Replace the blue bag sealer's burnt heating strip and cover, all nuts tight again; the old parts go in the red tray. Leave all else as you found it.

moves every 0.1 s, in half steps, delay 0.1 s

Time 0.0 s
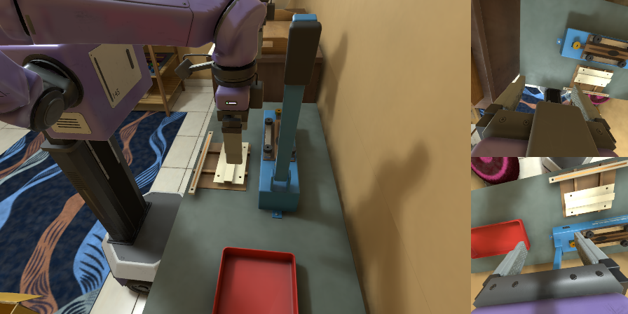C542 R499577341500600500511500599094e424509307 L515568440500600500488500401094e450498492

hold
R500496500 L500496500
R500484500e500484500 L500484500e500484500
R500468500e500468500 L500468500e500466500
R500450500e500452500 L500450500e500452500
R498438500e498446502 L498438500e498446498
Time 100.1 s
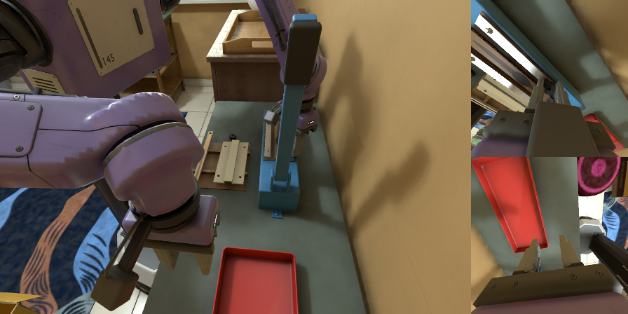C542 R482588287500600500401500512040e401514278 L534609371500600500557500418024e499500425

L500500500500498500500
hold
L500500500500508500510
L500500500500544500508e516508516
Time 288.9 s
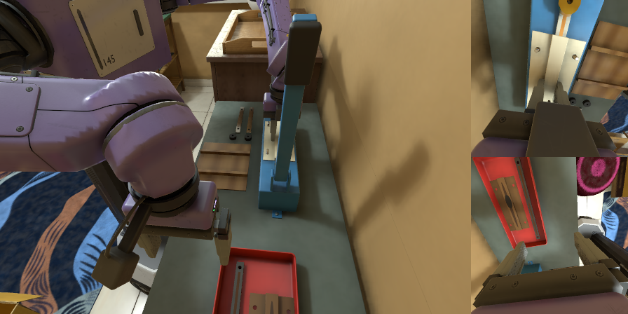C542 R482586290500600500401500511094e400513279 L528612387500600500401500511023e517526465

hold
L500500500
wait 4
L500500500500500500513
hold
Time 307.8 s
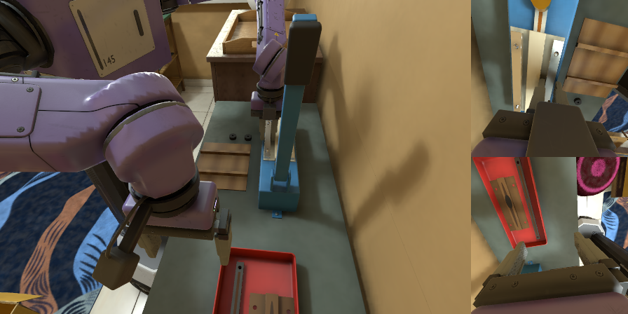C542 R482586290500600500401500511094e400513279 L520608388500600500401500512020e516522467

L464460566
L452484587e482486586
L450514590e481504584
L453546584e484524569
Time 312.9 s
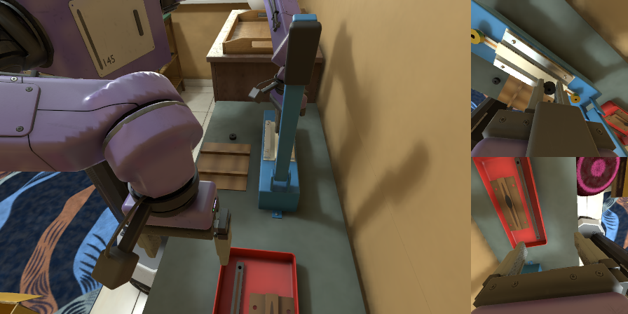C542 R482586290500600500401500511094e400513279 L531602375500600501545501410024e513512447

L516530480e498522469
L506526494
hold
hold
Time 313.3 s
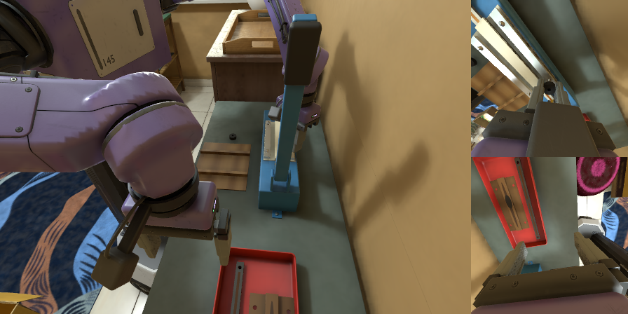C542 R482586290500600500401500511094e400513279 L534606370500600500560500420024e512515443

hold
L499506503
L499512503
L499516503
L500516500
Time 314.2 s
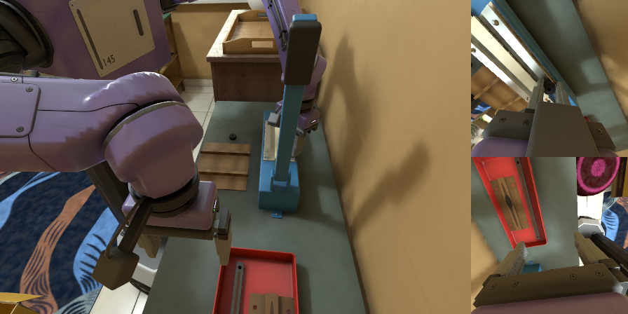C542 R482586290500600500401500511094e400513279 L534609371500600500557500418024e513516443

L498502501500618500500
L498502501500630500500e511538519
L498502501500632500500
L498502501500634500500e508536514
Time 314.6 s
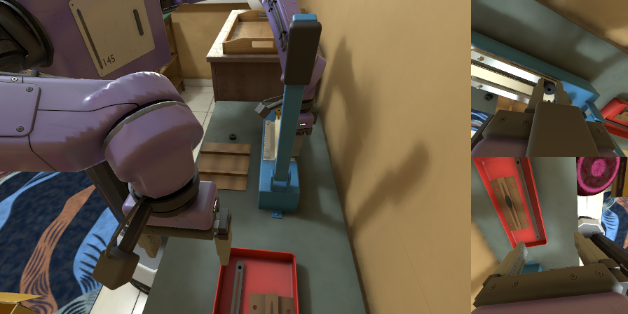C542 R482586290500600500401500511094e400513279 L534609371500600500492500400024e514522446

L498502501500634500500
L498502501501634502500e504530511
L498502501500632500500e504530511
L498502501500632500500e504534511
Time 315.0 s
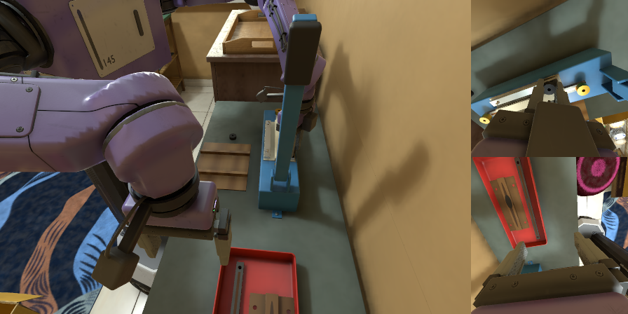C542 R482586290500600500401500511094e400513279 L534609371500600500422500437024e515527448

L498502501500634500500
L498502501502634499500e500530509
L498502501502634499500
L498500501502632499500e500530504
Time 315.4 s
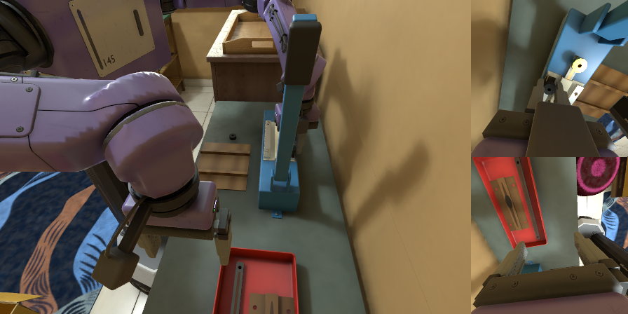C542 R482586290500600500401500511094e400513279 L534609371500600500401500513024e516532450

L498500501500632500500
L498500501500634500500e500530504
L498500501500634500500
L498500501500632500500e498528505
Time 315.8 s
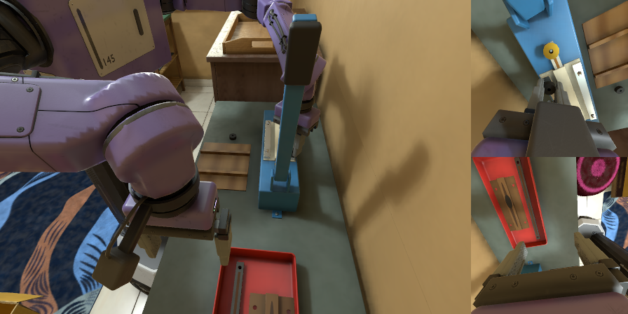C542 R482586290500600500401500511094e400513279 L534609371500600500441500581024e516536451

L498500501500632500500
L498500501500632500500e497526504
L498500501500634500500
L498500501500634500500e497528502
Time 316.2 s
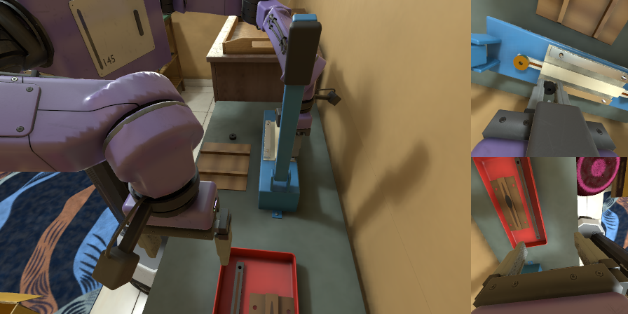C542 R482586290500600500401500511094e400513279 L534609371500600500517500599024e515540452

L498500501500632500500
L498500501502632499500e496524500
L498500501502632499500
L498500501500626500500e496524500
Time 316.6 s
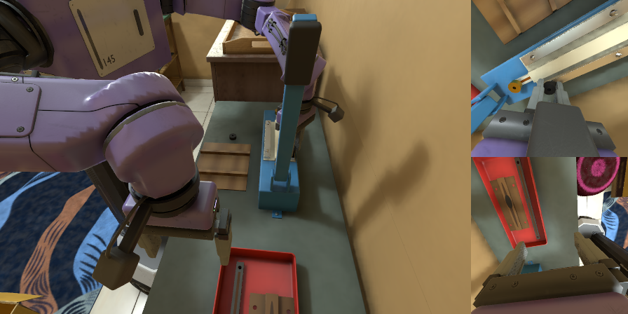C542 R482586290500600500401500511094e400513279 L534609371500600500583500556024e515544452

L498500501500588500500
hold
L498500501500514500500
hold
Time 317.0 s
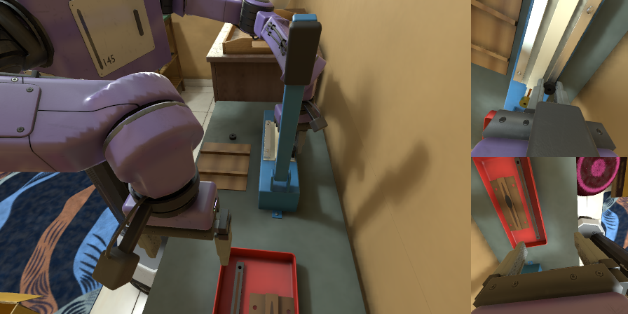C542 R482586290500600500401500511094e400513279 L534609371500600500599500510024e514546452

hold
L498500501500454500510
L498500501500410500508e503486498
L500500500500376500500
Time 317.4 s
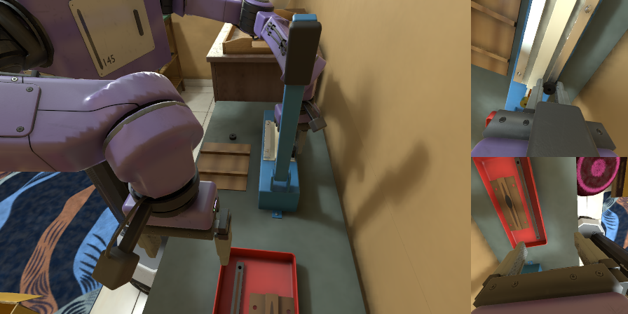C542 R482586290500600500401500511094e400513279 L534609371500600500597500523033e514545452

L501500502500370500500e503482498
L503500501500368500500
L500498500500368500500e503480494
L500498500500368500500
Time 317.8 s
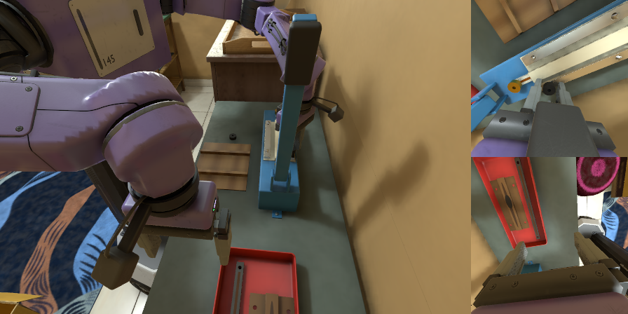C542 R482586290500600500401500511094e400513279 L534609371500600500552500585032e515541452

L500498500500368500500e503480496
L500500500500368500500
L500500500500368500500e502482495
L500500500500368500500
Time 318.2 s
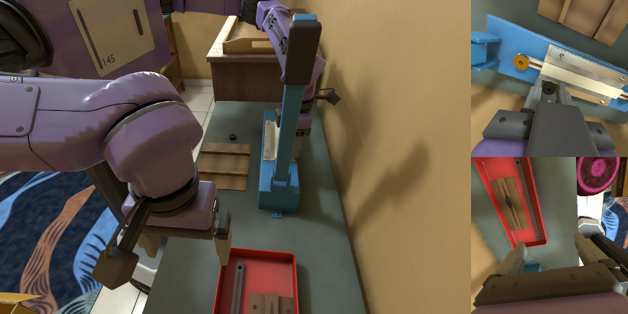C542 R482586290500600500401500511094e400513279 L534609371500600500475500597032e515537451

L500500500500368500500e501478497
L500500500500368500500
L500498500500368500500e501478493
L500498500500368500500
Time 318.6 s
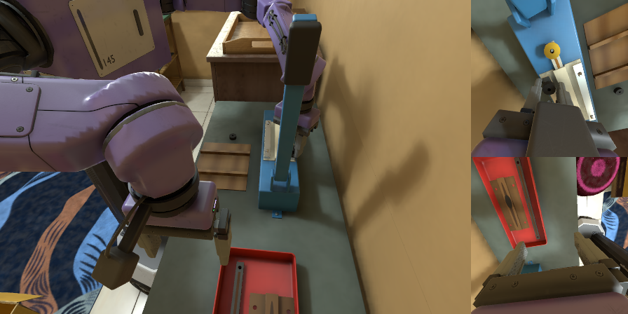C542 R482586290500600500401500511094e400513279 L534609371500600500413500549032e516533450

L498500501500366500500e500476496
L501500502500366500500
L500498500500368500500e498474492
L500498500500368500500
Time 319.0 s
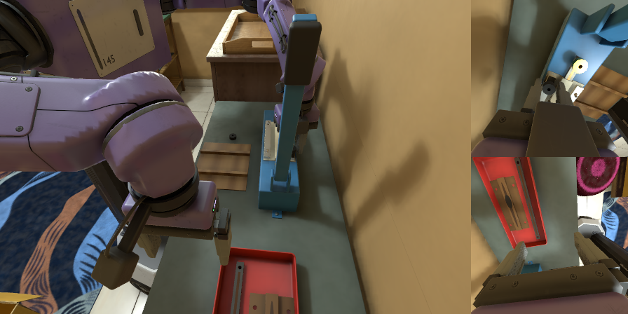C542 R482586290500600500401500511094e400513279 L534609371500600500405500470032e515528448

L500498500500368500500e496472493
L501500502500368500500
L500500500500368500500e495474487
L500500500500368500500
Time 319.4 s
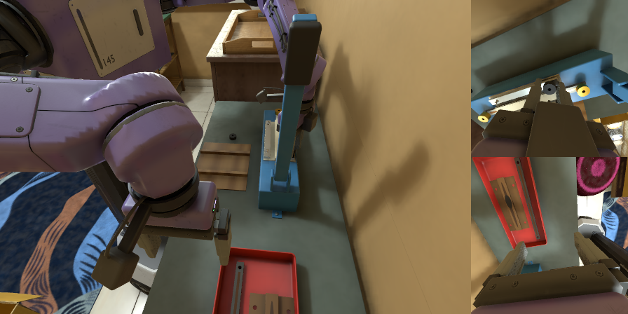C542 R482586290500600500401500511094e400513279 L534609371500600500456500410032e515523446

L498500501500368500500e492468486
L500500500499368498500e492470486
L500498500499382498487
L500500500500458500500
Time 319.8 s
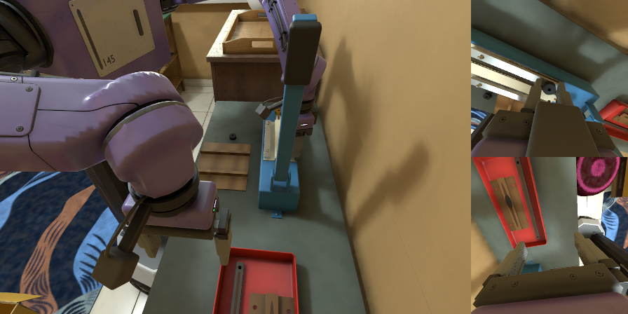C542 R482586290500600500401500511094e400513279 L534609371500600500534500406032e513518443

L500500500500542500500e504512507
L498500501500604500500
L498500501500628500500e510534522
L498500501501632502500
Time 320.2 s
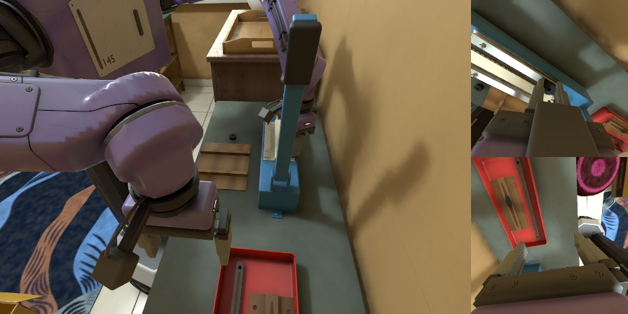C542 R482586290500600500401500511094e400513279 L534609371501600500512500401023e514520445

L498500501501634502500e506532515
L498500501501632502500e505534513
L498500501501632502500
L498500501500632500500e505532509
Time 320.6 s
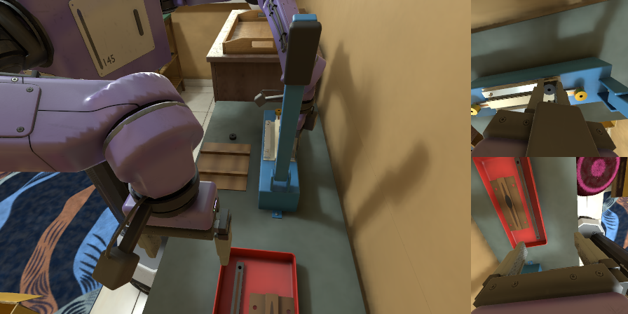C542 R482586290500600500401500511094e400513279 L534609371500600500436500423023e515526448

L498500501500632500500
Re500498500 L499500503500632500500e501530511
L499500503500632500500
L499500503500632500500e501534511
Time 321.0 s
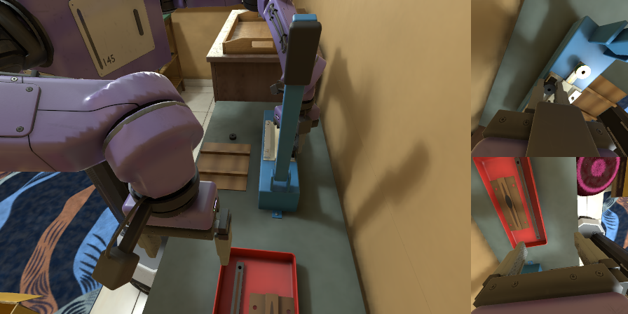C542 R482586290500600500401500511094e400513279 L534609370500600500400500493023e516531449

L499500503500634500500
L499500503500632500500e500528504
L499500503500632500500
L499500503500632500500e498528505
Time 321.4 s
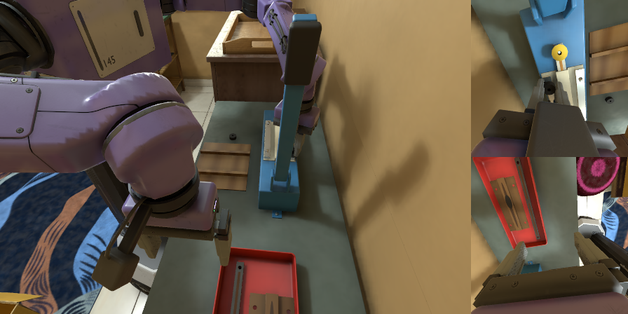C542 R482586290500600500401500511094e400513279 L534609371500600500426500567023e516536451

L499500503502632499500
L499500503500634500500e498526501
L499498503500632500500
L500498500500632500500e497524502
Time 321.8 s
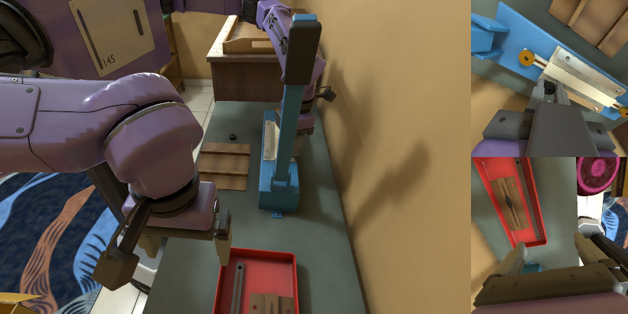C542 R482586290500600500401500511094e400513279 L534609371500600500497500600023e515540451

L500498500500632500500
L500498500500632500500e497524502
L500498500500634500500
L498498501500632500500e496526500
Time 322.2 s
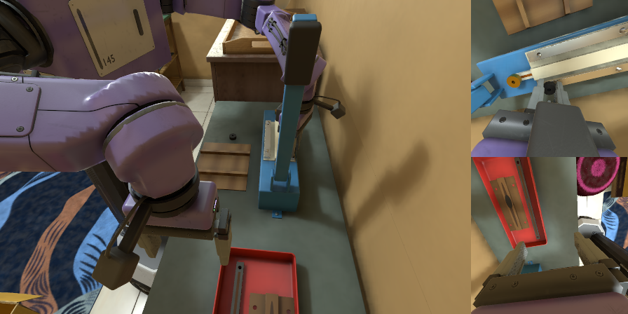C542 R482586290500600500401500511094e400513279 L534609371500600500570500571023e515544452

L498498501500626500500
L498498501500588500500
hold
L498498501500514500500
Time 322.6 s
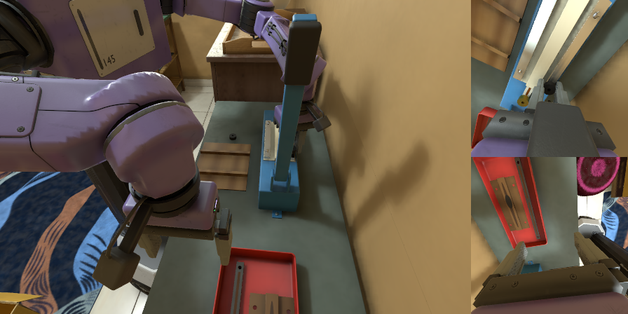C542 R482586290500600500401500511094e400513279 L534609371500600500599500513023e514546452

hold
hold
L498498501500454500510e502494499
L498498501500410500508
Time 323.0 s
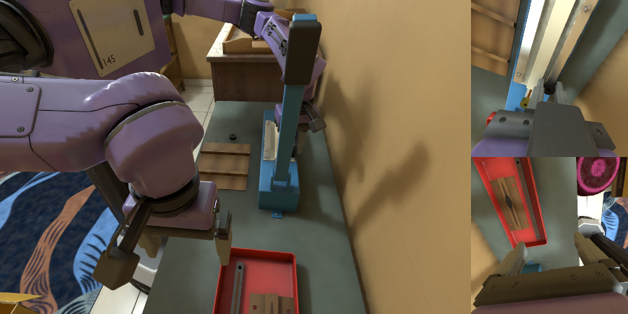C542 R482586290500600500401500511094e400513279 L534609371500600500599500511024e514546452

L500500500500378500500e503484498
L501500502500370500500
L500500500500368500500e503482498
L500500500500368500500
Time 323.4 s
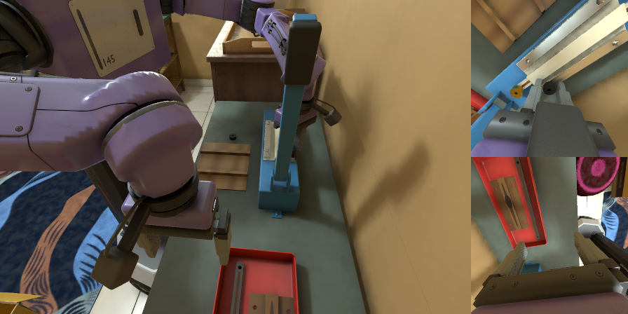C542 R482586290500600500401500511094e400513279 L534609371500600500568500573031e515542452

L500500500500368500500e503482496
L500498500500368500500
L500500500500366500500e502482495
L501500502500368500500
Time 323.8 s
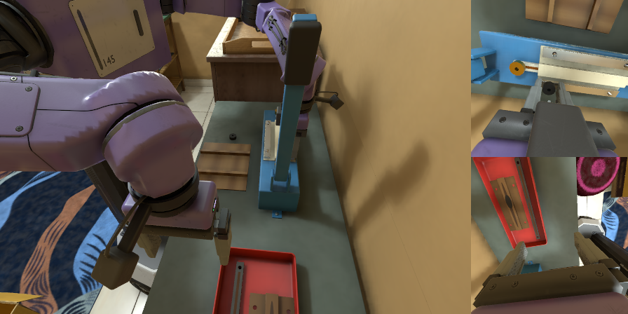C542 R482586290500600500401500511094e400513279 L534609371500600500495500600031e515539451

L500500500500368500500e502480495
L500500500500368500500
L500500500500368500500e501478490
L500498500500368500500
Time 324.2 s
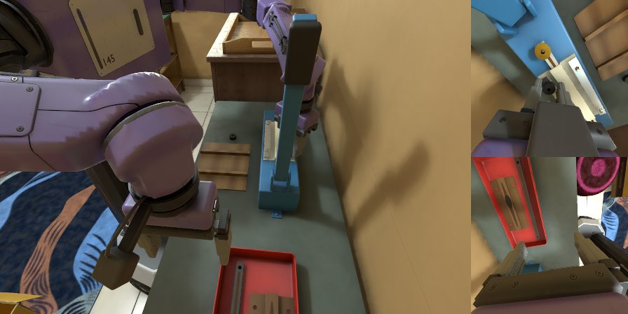C542 R482586290500600500401500511094e400513279 L534609371500600500424500565031e516534450

L500500500500368500500e500476496
L500500500500368500500
L500500500500366500500e498476497
L501498502500368500500
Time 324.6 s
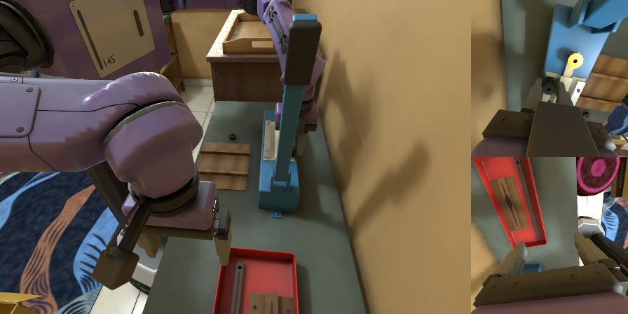C542 R482586290500600500401500511094e400513279 L534609371501600500400501490031e515530449

L498500501500368500500e497474495
L501500502500368500500
L500500500498368501500e497474490
L502498499498368501500
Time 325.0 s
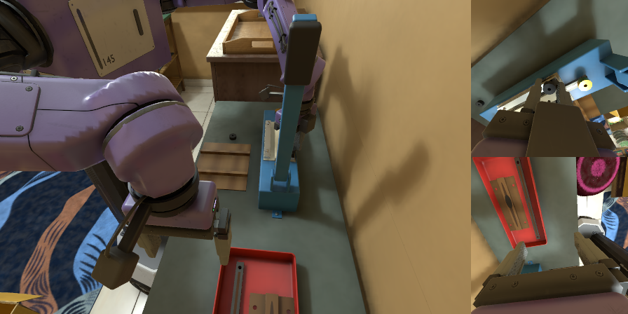C542 R482586290500600500401500511094e400513279 L534609371500600500438501421031e515525447

L500500500500368500500e493470488
L500498500500368500500
L500500500500368500500e492472486
L500498500500382500487
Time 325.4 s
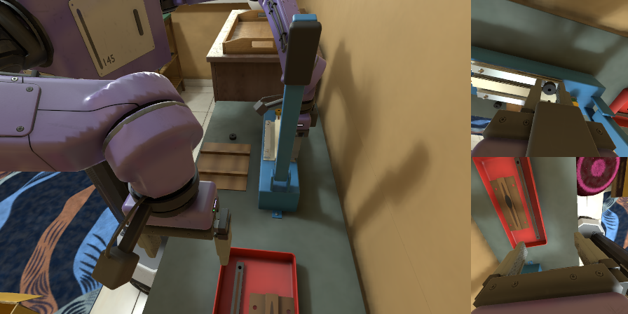C542 R482586290500600500401500511094e400513279 L534609371500600500514500401031e514519444

L499500503500456500500
L500500500500542500500e504514507
L498500501500606500500
L498500501500628500500e509534520
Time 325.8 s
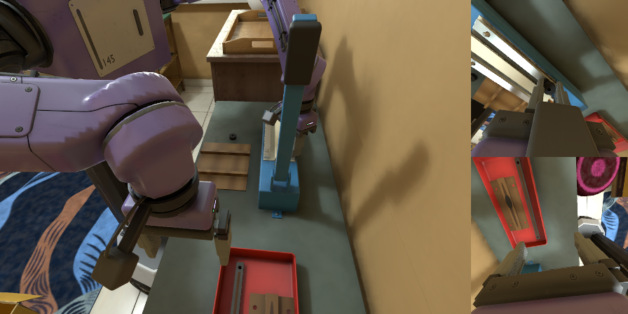C542 R482586290500600500401500511094e400513279 L534609371500600500531500405024e514520445

L498500501500632500500
L498500501500632500500e507534517
L498500501500632500500
L498500501500632500500e505534513
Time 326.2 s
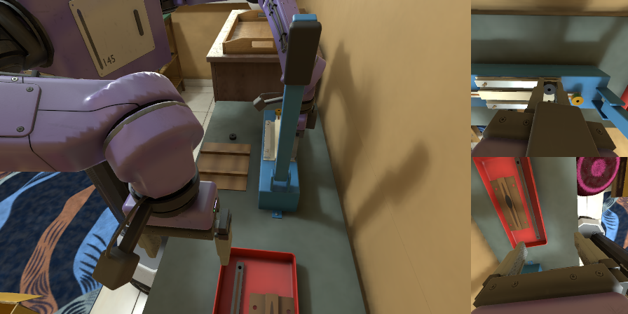C542 R482586290500600500401500511094e400513279 L534609371500600500453500412024e515525447

L498500501500632500500
L498500501500632500500e503530510
L498500501500634500500
L498500501500634500500e501530506
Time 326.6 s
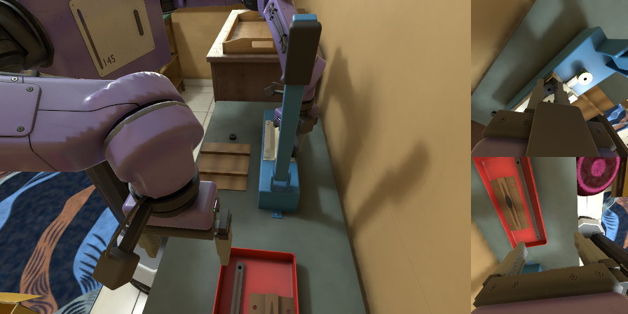C542 R482586290500600500401500511094e400513279 L534609371500600500404500473024e516530449

L498500501502632499500
L498500501502632499500e499530507
L498498501500632500500
L498498501500632500500e499530507
